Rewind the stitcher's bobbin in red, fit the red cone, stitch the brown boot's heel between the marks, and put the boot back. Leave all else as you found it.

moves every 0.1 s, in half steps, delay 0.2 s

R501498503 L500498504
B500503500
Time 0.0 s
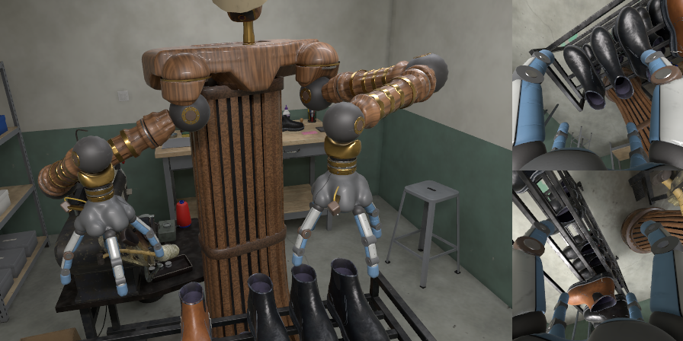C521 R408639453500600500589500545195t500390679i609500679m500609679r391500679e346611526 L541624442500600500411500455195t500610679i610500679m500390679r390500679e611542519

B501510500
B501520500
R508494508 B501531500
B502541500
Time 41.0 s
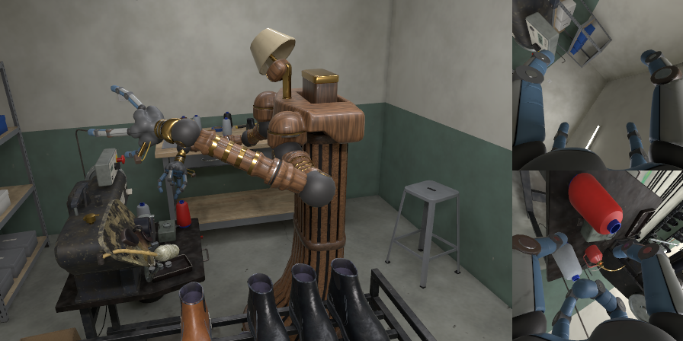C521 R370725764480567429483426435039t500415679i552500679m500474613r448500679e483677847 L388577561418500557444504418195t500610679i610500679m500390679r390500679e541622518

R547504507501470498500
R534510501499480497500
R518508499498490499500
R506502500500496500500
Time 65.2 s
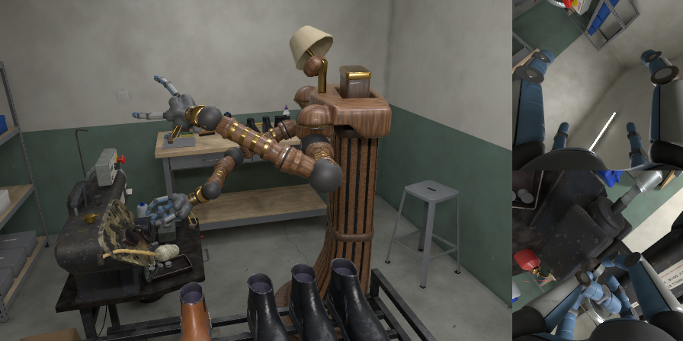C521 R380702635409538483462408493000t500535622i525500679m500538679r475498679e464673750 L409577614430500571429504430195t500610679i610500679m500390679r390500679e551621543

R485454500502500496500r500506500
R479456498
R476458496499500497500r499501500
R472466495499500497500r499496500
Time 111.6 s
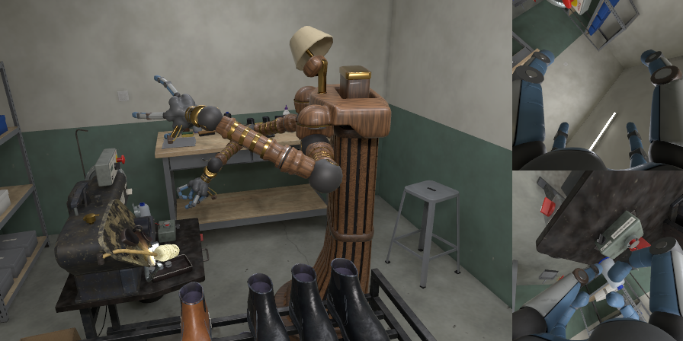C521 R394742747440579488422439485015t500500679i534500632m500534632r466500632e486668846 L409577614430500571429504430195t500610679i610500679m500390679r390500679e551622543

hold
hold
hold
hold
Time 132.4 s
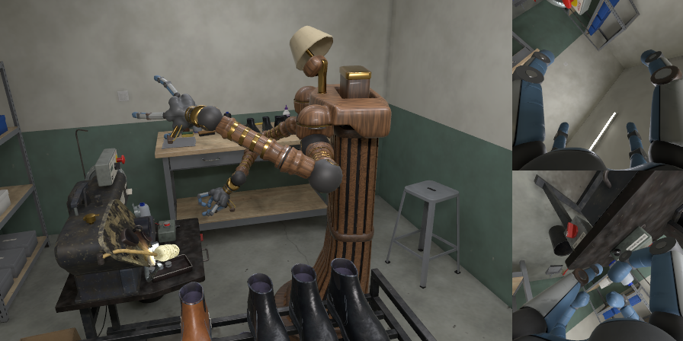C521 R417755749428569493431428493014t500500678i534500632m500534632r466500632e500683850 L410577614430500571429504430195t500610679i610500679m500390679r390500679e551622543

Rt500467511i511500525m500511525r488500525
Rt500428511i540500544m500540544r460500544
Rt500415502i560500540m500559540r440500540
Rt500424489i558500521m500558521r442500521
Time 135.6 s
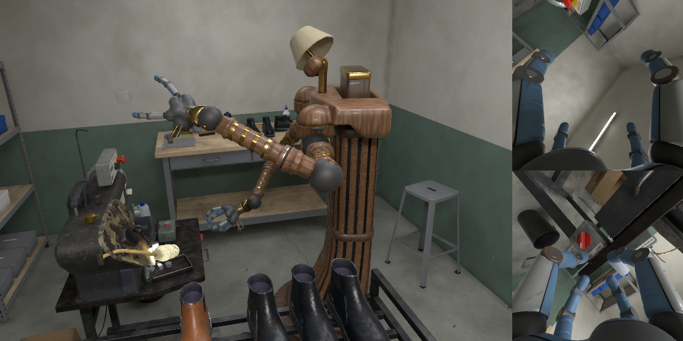C521 R423778755408537487464407495055t500463679i538500679m500537679r463500679e525705851 L410577614430500571429504430195t500610679i610500679m500390679r390500679e551622543

R490564504493494532500
R486564503493494532500
R487560501494496530500
R494534500496498520500
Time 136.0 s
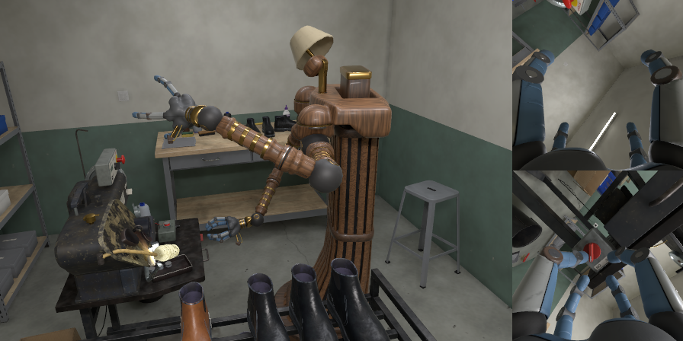C521 R420791756402512482488401498055t500463679i538500679m500537679r463500679e532717840 L410577614430500571429504430195t500610679i610500679m500390679r390500679e551622543

R500510500
hold
hold
R479498498t500503500i496500500m500496500r504500500
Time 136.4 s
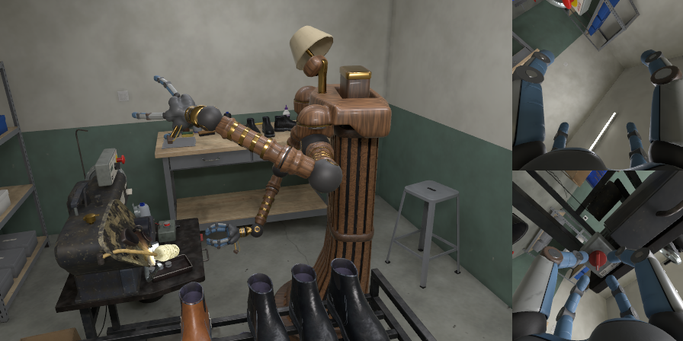C521 R419797756402500481500400500055t500463679i538500679m500537679r463500679e530724830 L409577614430500571429504430195t500610679i610500679m500390679r390500679e551622543

R459498494t500505500i494500500m500494500r506500500
R462498493t500505500i494500500m500494500r506500500
R474498494t500505500i494500500m500494500r506500500
R486498496t500505500i494500500m500494500r506500500
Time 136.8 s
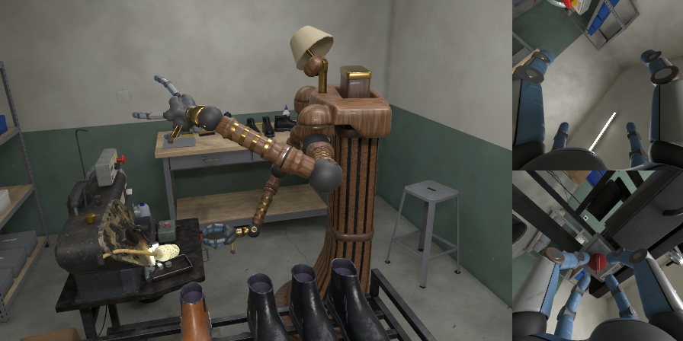C521 R413797755402500481500400500048t500466679i534500679m500534679r467500679e527724828 L409577614430500571429504430195t500610679i610500679m500390679r390500679e551622543

R495498502t500505500i494500500m500494500r506500500
Rt500505500i493500499m500494499r507500499
Rt500505500i493500499m500494499r507500499
Rt500505500i494500500m500494500r506500500
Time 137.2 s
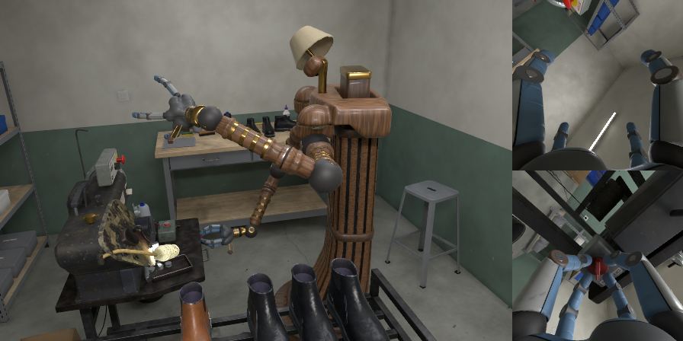C521 R410797754402500481500400500035t500472679i527500680m500527679r473500680e525724826 L410577614430500571429504430195t500610679i610500679m500390679r390500679e551622543

Rt500505500i495500500m500499500r502500500
R500500500t500505499i500500499m500500499r500500499
Rt500505500
Rt500505500
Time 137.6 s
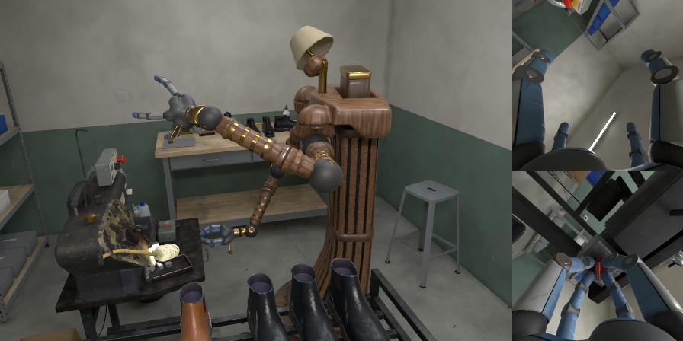C521 R410797754402500481500400500026t500479679i522500680m500524680r477500680e525724826 L410577614430500571429504430195t500610679i610500679m500390679r390500679e551622543

Rt500504500
R502498501t500505497i493499497m500492496r508500496
Rt500515490i477499487m500476487r523500487
Rt500525483i464500476m500462475r537500475
R502498501506500502500t500528480i460500471m500458470r541500470
R502498501538500507500
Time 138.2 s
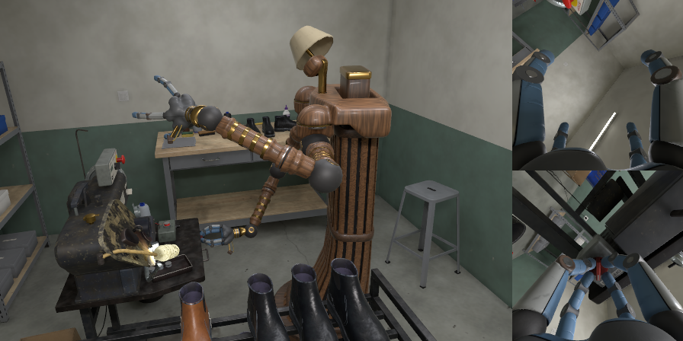C521 R410797754402500481500400500023t500482679i523500678m500525679r476500679e525724826 L409577614430500571429504430195t500610679i610500679m500390679r390500679e551622543

R502498501572500515500t500526483i463500475m500462474r538501474
R502498501587498519500t500529480i473495479m500459470r541501470
R502500501589498520500i477493482
R502500501590498518500
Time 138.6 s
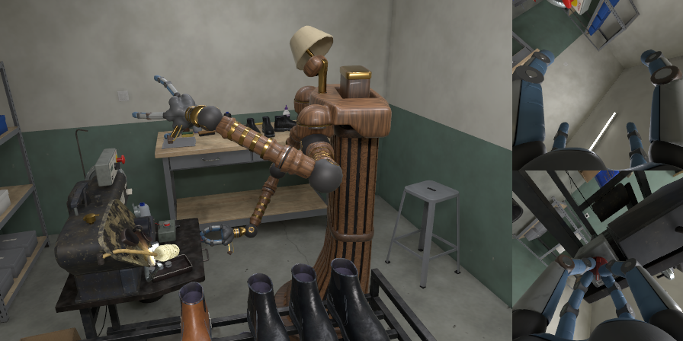C521 R410797754402501482504404473023t500481679i508507671m499524679r476498679e525724826 L410577614430500571429504430195t500610679i610500679m500390679r390500679e551622543

R500498500592498519500
R500500500592498519500
R500500500590498518500
R500500500590498518500
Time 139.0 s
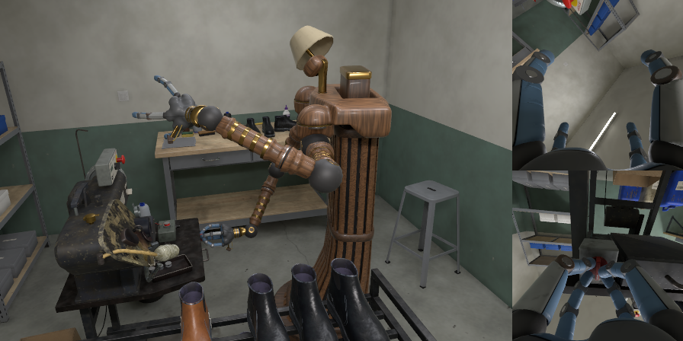C521 R410797754402500482515442420023t500481679i507508670m499524679r476498679e523723826 L410577614430500571429504430195t500610679i610500679m500390679r390500679e551622543

R500500500588498517500
R501500498576498515500
R501500498559498510500
R501500498533498505500
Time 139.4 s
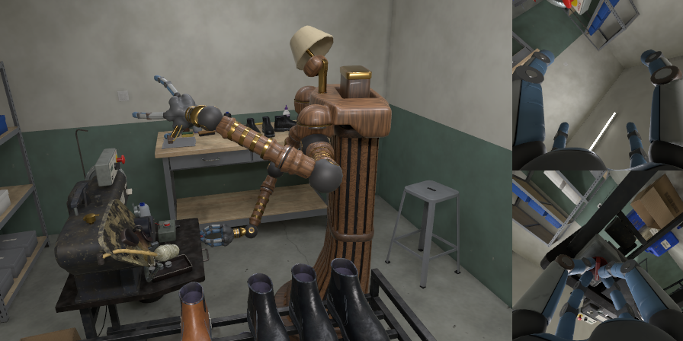C521 R410797754402499482518506402023t500481679i507508670m499524679r476497679e521722826 L410577614430500571429504430195t500610679i610500679m500390679r390500679e551622543

hold
R502502501i482490486
hold
hold
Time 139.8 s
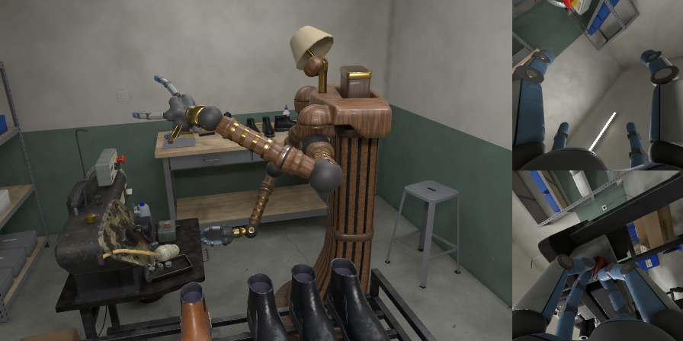C521 R410797754402499482517532407023t500481679i504510668m494524679r477492679e520722826 L410577614430500571429504430195t500610679i610500679m500390679r390500679e551622543

R502498501500500500500
hold
hold
Rm505460471r524507482
R502498501500500500500
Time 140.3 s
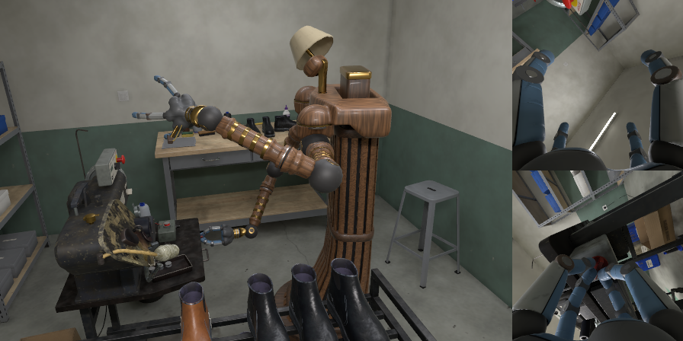C521 R410797754402499482517532407023t500481679i504510668m495523679r491493671e520722826 L409577614430500571429504430195t500610679i610500679m500390679r390500679e551622543

hold
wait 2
R502500501489498495500t500529480i483495487m504461472r522504483
R500502500479498493500t500517487i495495495m504473482r510504492
R500504500483498495500t500497496i516496506m504498496r488504503
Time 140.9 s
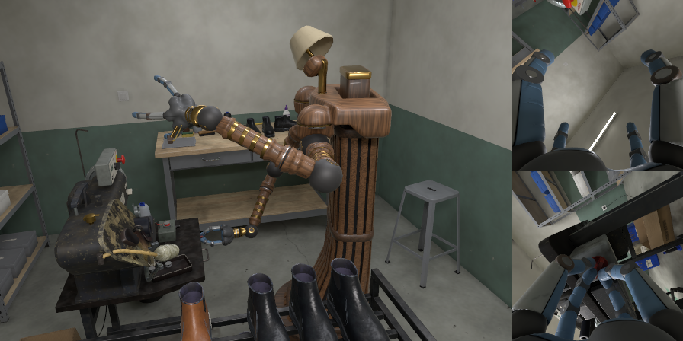C521 R410797754402499482517531407023t500481679i504510668m495523679r492493671e520722826 L409577614430500571429504430195t500610679i610500679m500390679r390500679e551622543

Rt500483501i531496510m504518503r474504507
R508502501t500480503i534496511m504522504r470504509
R518498503i521493506m503518504r473505507
R537498509i508494502m503507501r490503502
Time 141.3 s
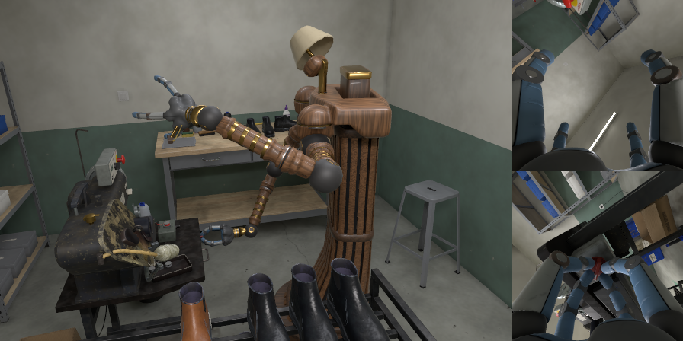C521 R410797754402500481519522404031t500474677i523506675m497525676r477496675e520721827 L409577614430500571429504430195t500610679i610500679m500390679r390500679e551622543

R551498513498500499500r499502500
R541498511487500499500m500500501r504501500
R521498507477500497500
R512500503474500495500
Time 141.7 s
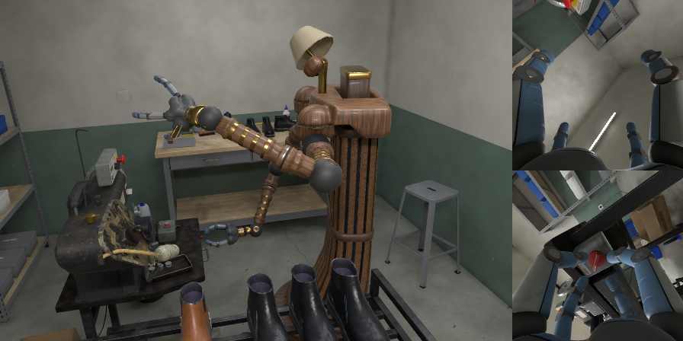C521 R419797756402501481519520404054t500463679i537500679m500537678r461500679e524721830 L410577614430500571429504430195t500610679i610500679m500390679r390500679e551622543

R510498502474500495500
R507498503484500498500
hold
hold
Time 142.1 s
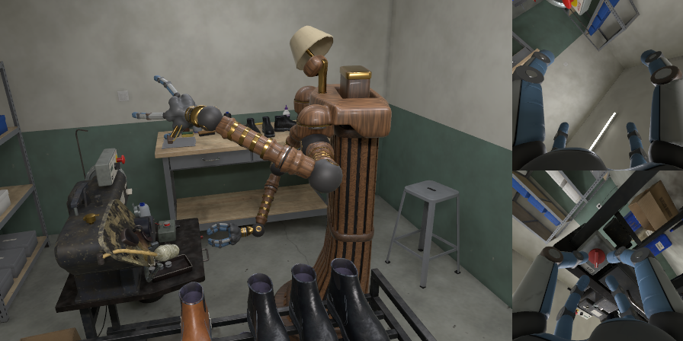C521 R421797756402500481519501402055t500463679i537500679m500537679r463500679e526721831 L409577614430500571429504430195t500610679i610500679m500390679r390500679e551622543

hold
Rt500512501i493500501r507500501
Rt500513501
Rt500520495i493500501r508500500
Rt500529481i492500499r508500498
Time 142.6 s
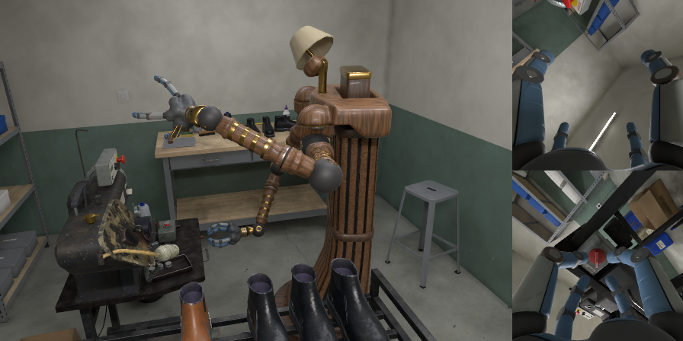C521 R421797756402500481519501402052t500465679i536500679m500537679r464500680e526721832 L409577614430500571429504430195t500610679i610500679m500390679r390500679e551622543

Rt500529480r506500499
Rt500524482
Rt500518486
Rt500516486
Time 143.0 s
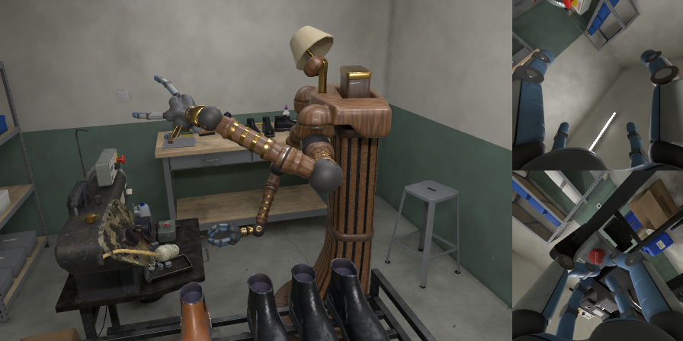C521 R421797756402500481519501402019t500498664i527500679m500537679r474500679e526721832 L409577614430500571429504430195t500610679i610500679m500390679r390500679e551622543

Rt500516480
Rt500516477
Rt500513482
Rt500508486
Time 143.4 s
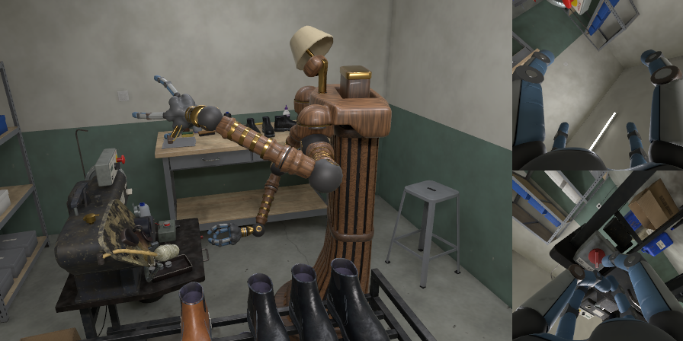C521 R421797756402500481519501402000t500521645i525500679m500537679r475500679e526721832 L409577614430500571429504430195t500610679i610500679m500390679r390500679e551622543

R502494501496500498500t500503491
R504472500488502488500t500501494
R504446500479504478500t500500496
R507434499474504474500
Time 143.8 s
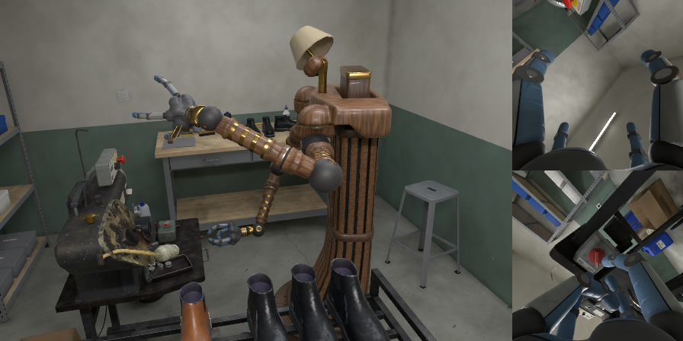C521 R421797756402501481519499402000t500534624i525500679m500537679r475500679e526721832 L409577614430500571429504430195t500610679i610500679m500390679r390500679e551622543

R508432497473504476500t500501500
R508432497473502476500
R507434499473502476500t500500501
R505434498473504476500
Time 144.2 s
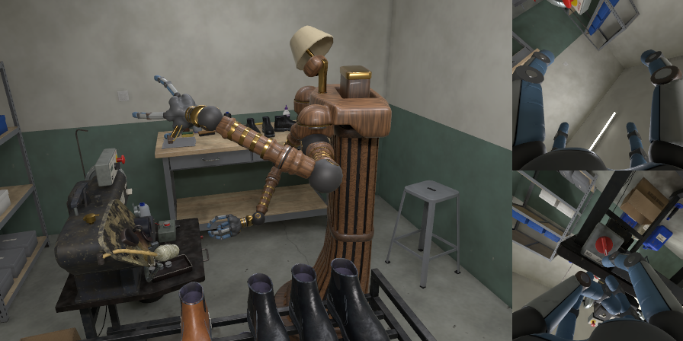C521 R422785756403515483514479403000t500534620i525500679m500537679r475500679e530714843 L410577614430500571429504430195t500610679i610500679m500390679r390500679e551622543

R500434494473504476500
R489436489471502477500
R479440483470502479500
R468442473468504482500
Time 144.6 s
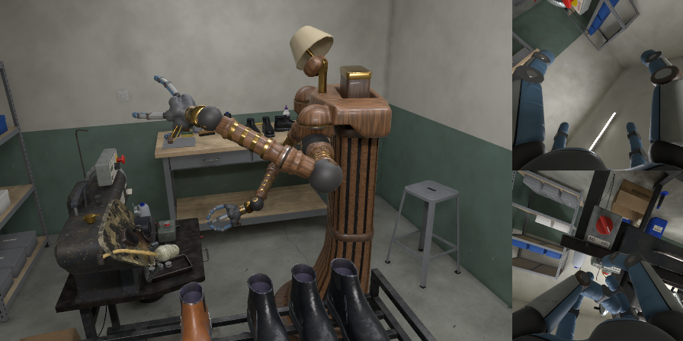C521 R423771755406529481505458410000t500534621i525500679m500537679r475500679e532707852 L410577614430500571429504430195t500610679i610500679m500390679r390500679e551622543

R458444465467504486500
R448446463466504488500e462492488
R445446462467502486500e454490485
R443446459465502485500e456492481
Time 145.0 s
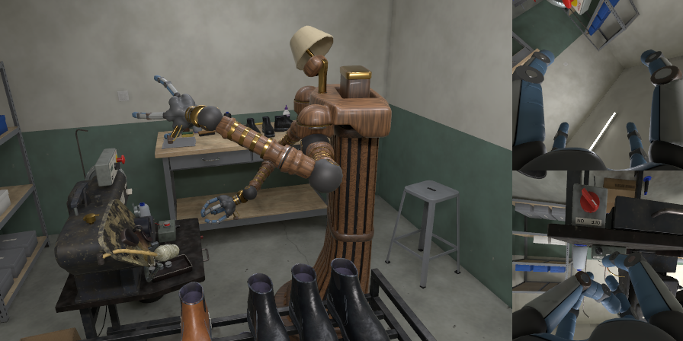C521 R416759749410537476495437422000t500534621i525500679m500537679r475500679e527703854 L409577614430500571429504430195t500610679i610500679m500390679r390500679e551622543

R445446460464504487500e457494478
R445446462466504488500e456494475
R445448462467504486500e454494474
R445450462465502485500e457494473
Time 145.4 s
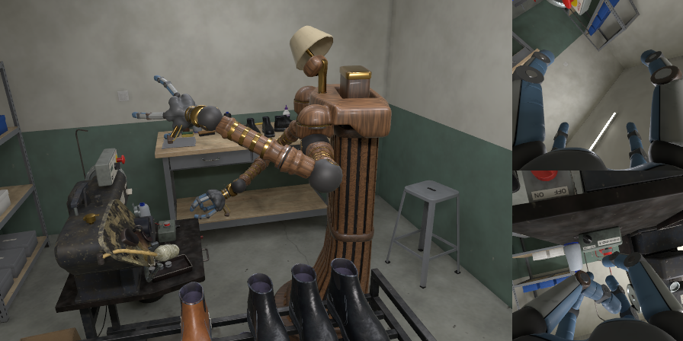C521 R404747739414539468486420442000t500534621i525500679m500537679r475500679e518701850 L409577614430500571429504430195t500610679i610500679m500390679r390500679e551622543

R446456464466502488500e460496472
R446466469472504490500e460496470
R449478472480502491500
R451488477485502494500
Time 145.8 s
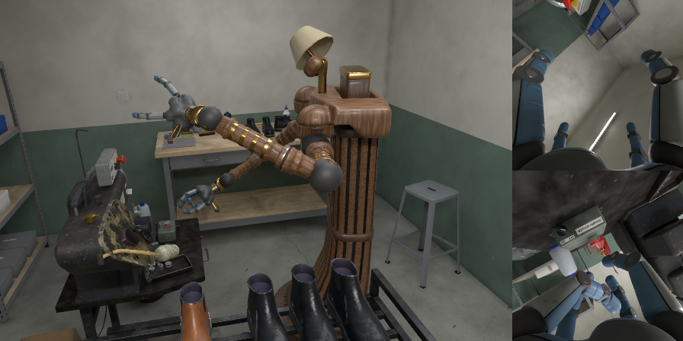C521 R391737730417539460475410464000t500534622i525500679m500537679r475500679e508700844 L409577614430500571429504430195t500610679i610500679m500390679r390500679e551622543

R452498480487502495500
R453504483489502495500
R456506486489502495500
R473504491
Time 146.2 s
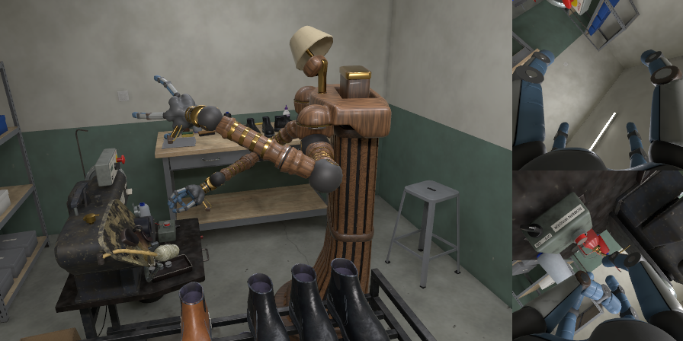C521 R379734724418538457469408477000t500534621i525500679m500537679r475500679e500698838 L409577614430500571429504430195t500610679i610500679m500390679r390500679e551622543

hold
hold
hold
hold
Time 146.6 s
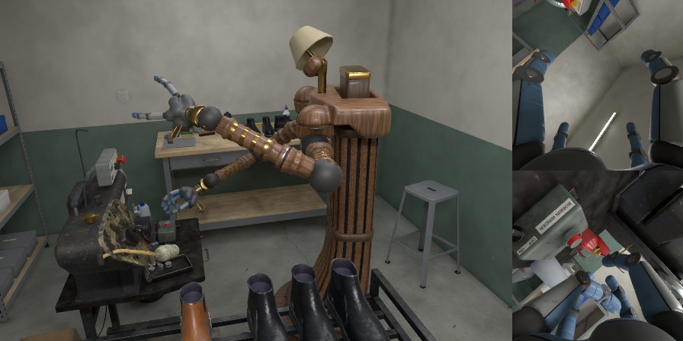C521 R373735722419538455467407482000t500534622i525500679m500537679r475500679e496699834 L409577614430500571429504430195t500610679i610500679m500390679r390500679e551622543

hold
R502528501
R501554498e511528479
R495562496e510532472
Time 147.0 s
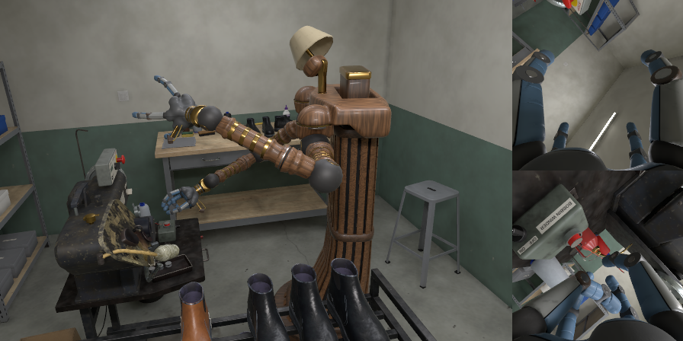C521 R373736722419538455467407482000t500534621i525500679m500537679r475500679e497699834 L409577614430500571429504430195t500610679i610500679m500390679r390500679e551622543

R491556496e506528470
R494546498e506522476
R500532500
R504522502
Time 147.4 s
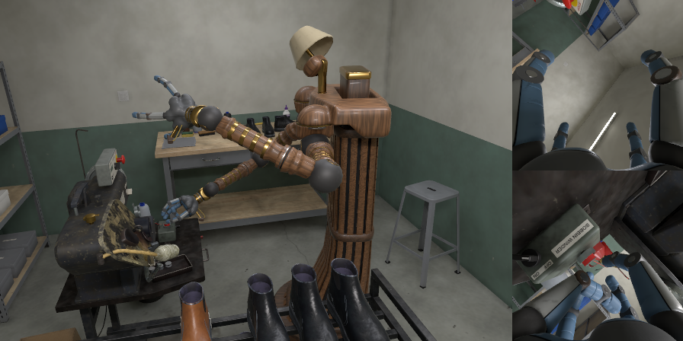C521 R371749721419538455467407482000t500534622i525500679m500537679r475500679e499705829 L409577614430500571429504430195t500610679i610500679m500390679r390500679e551622543

R503514503
R501508503
R502506501
Ri499498500r500497499
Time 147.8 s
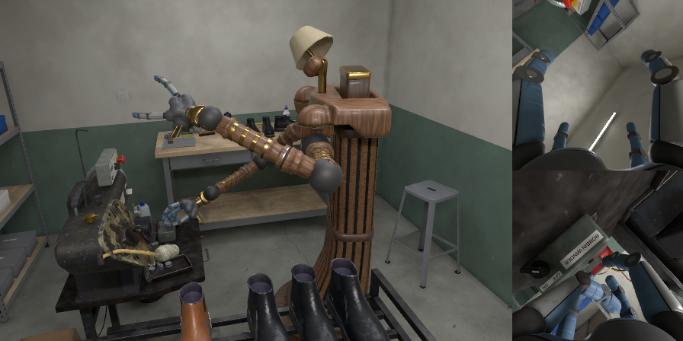C521 R371753721419538455467407482000t500534621i525501679m500537679r475501679e500708826 L410577614430500571429504430195t500610679i610500679m500390679r390500679e551622543

Ri499496501r499495499
Ri499494501r500493499
Ri499493500r500492499
Ri499492499r501492500
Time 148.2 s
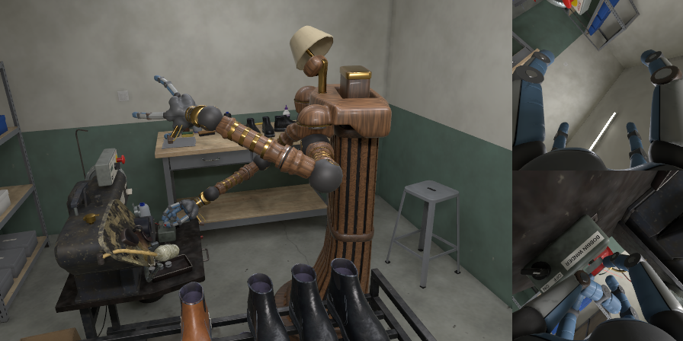C521 R371754721419537455467407482000t500534621i525502679m500537679r475501678e501709826 L410577614430500571429504430195t500610679i610500679m500390679r390500679e551622543

R501504503500500500500i492494500r508494500
Rr508496500
Ri492495499
Rr506495498
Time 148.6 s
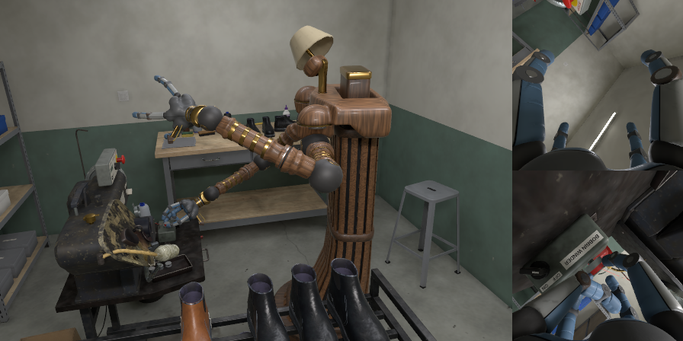C521 R371753721419537455468407482000t500534621i525500681m500537679r475499680e501709826 L410577614430500571429504430195t500610679i610500679m500390679r390500679e551622543

Rr505494498
Rr504494498
hold
hold
hold
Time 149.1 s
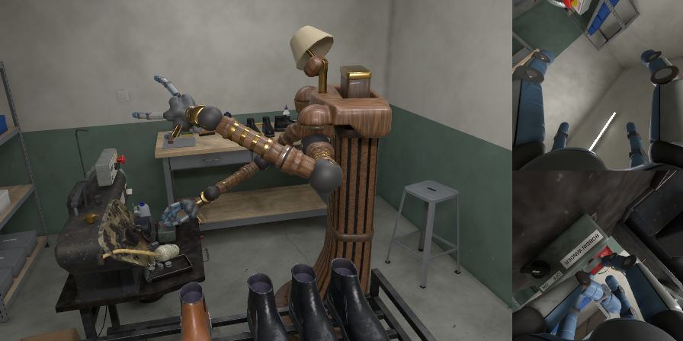C521 R372753721419537455468407482000t500534622i523500682m500537679r477500680e501709826 L410577614430500571429504430195t500610679i610500679m500390679r390500679e551622543

hold
R500498500
R500490500
R500486500
R502484501r505498498
R504480502i495498499r506499499
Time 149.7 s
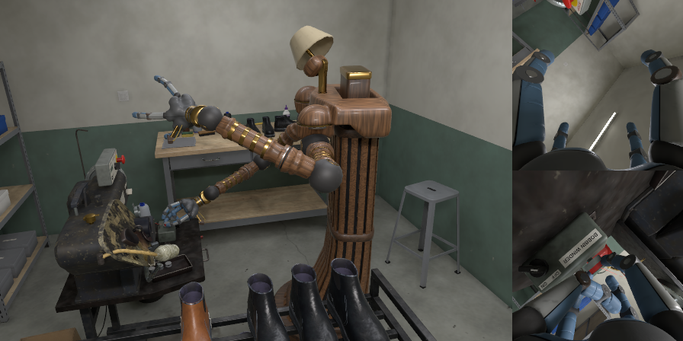C521 R371752721419537455467407482000t500534621i522497681m500537679r476496680e500708826 L409577614430500571429504430195t500610679i610500679m500390679r390500679e551622543

R506470500
R517444490i495498499r506499499e482472516
R528418479i494498498r506499498
R531408463500502500500i494498498r506499498
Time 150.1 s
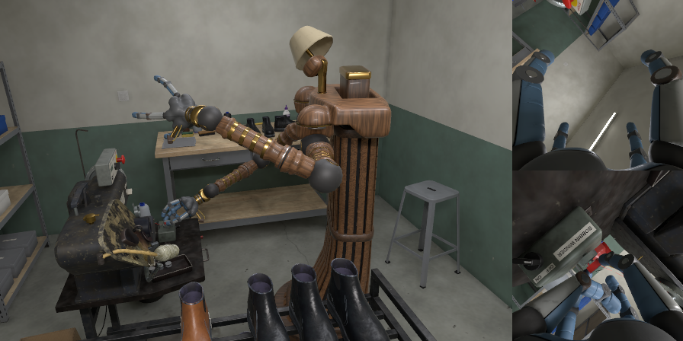C521 R372748721419537455467407482000t500534621i522494682m500537679r477494681e499706828 L409577614430500571429504430195t500610679i610500679m500390679r390500679e551622543

R527410451500506500500i493499499r506499499
R523414440500508500500r507499499e463488465
R521418439500508500500e458486456
R522418438499508502500e455484451
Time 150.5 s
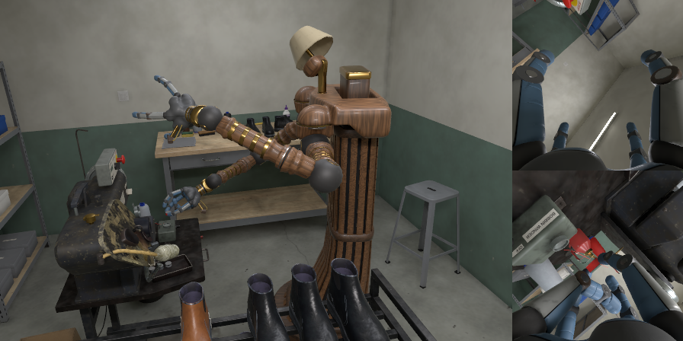C521 R377730713418538457467407483000t500534621i522492683m500537679r478492682e495701829 L410577614430500571429504430195t500610679i610500679m500390679r390500679e551622543

R522418438499510502500e454484444
R520418437499510502500e453480437
R517422433500510500500e451478430
R509434426500510500500e450478416
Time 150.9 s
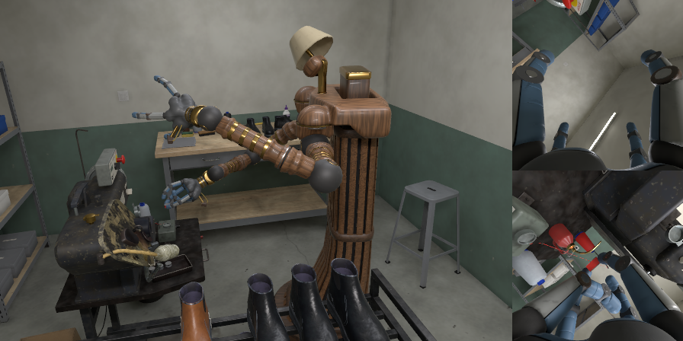C521 R381712699415538463466407485000t500534622i522492684m500537679r478491683e485697820 L409577614430500571429504430195t500610679i610500679m500390679r390500679e551622543

R504446417499512502500e451476406
R499456410499512502500e452472393
R495464404499514502500e458470383
R492468401499514502500e465468377
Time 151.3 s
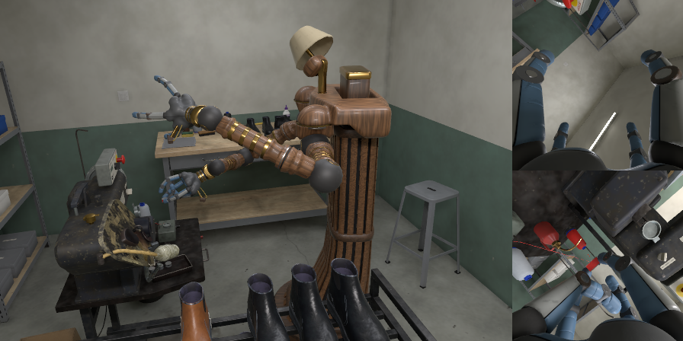C521 R383698683413538469464407487000t500534621i522492684m500537679r478491683e474692803 L409577614430500571429504430195t500610679i610500679m500390679r390500679e551622543

R491470403499514502500e474466376
R488476410500512500500e481464386
R486480420500510500500e489464398
R482488434e494470417
